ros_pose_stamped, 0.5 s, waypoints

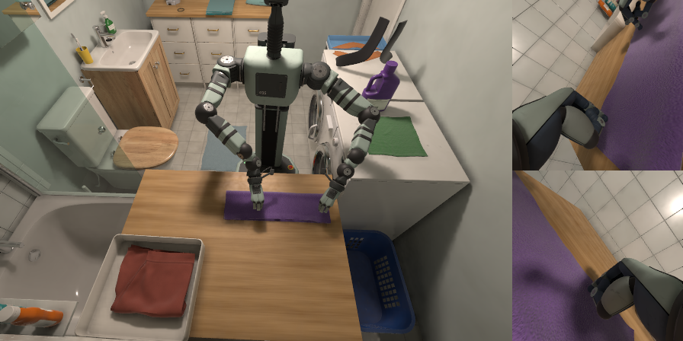R 622 14 852, 28 7 -96, 93 25 29, 0, tips 18 37 67, 15 40 104, 5 37 63, -8 34 56. L 596 281 855, 22 -11 -97, -85 46 -25, 0, tips 18 -37 68, 15 -39 104, 5 -36 63, -9 -33 56. Base. Camera 1110 62 1821, -58 -8 -81, -13 99 0
right_pose: {position: {x: 0.6219, y: 0.0139, z: 0.8519}, orientation: {x: 0.603, y: 0.784, z: 0.114, w: 0.091}}
right_gripper: {position: 0.0000}
right_thumb: {thumb_x: 0.0179, thumb_y: 0.0374, thumb_z: 0.0675}
right_index: {index_x: 0.0145, index_y: 0.0396, index_z: 0.1044}
right_middle: {middle_x: 0.0052, middle_y: 0.0370, middle_z: 0.0628}
right_ring: {ring_x: -0.0081, ring_y: 0.0340, ring_z: 0.0559}
left_pose: {position: {x: 0.5959, y: 0.2808, z: 0.8555}, orientation: {x: -0.508, y: 0.852, z: -0.106, w: 0.067}}
left_gripper: {position: 0.0000}
left_thumb: {thumb_x: 0.0181, thumb_y: -0.0369, thumb_z: 0.0676}
left_index: {index_x: 0.0149, index_y: -0.0387, index_z: 0.1041}
left_middle: {middle_x: 0.0048, middle_y: -0.0365, middle_z: 0.0628}
left_ring: {ring_x: -0.0087, ring_y: -0.0334, ring_z: 0.0561}
base: {forward: 0.0000, left: 0.0000, turn_left: 0.000}

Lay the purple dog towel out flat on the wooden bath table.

right_pose: {position: {x: 0.6213, y: 0.0140, z: 0.8391}, orientation: {x: 0.603, y: 0.784, z: 0.114, w: 0.091}}
right_gripper: {position: 0.0005}
right_thumb: {thumb_x: 0.0183, thumb_y: 0.0374, thumb_z: 0.0674}
right_index: {index_x: 0.0143, index_y: 0.0399, index_z: 0.1048}
right_middle: {middle_x: 0.0052, middle_y: 0.0370, middle_z: 0.0627}
right_ring: {ring_x: -0.0081, ring_y: 0.0341, ring_z: 0.0559}
left_pose: {position: {x: 0.5962, y: 0.2804, z: 0.8425}, orientation: {x: -0.508, y: 0.853, z: -0.105, w: 0.067}}
left_gripper: {position: 0.0002}
left_thumb: {thumb_x: 0.0181, thumb_y: -0.0371, thumb_z: 0.0676}
left_index: {index_x: 0.0147, index_y: -0.0398, index_z: 0.1051}
left_middle: {middle_x: 0.0048, middle_y: -0.0364, middle_z: 0.0627}
left_ring: {ring_x: -0.0087, ring_y: -0.0337, ring_z: 0.0565}
base: {forward: 0.0001, left: 0.0000, turn_left: 0.000}
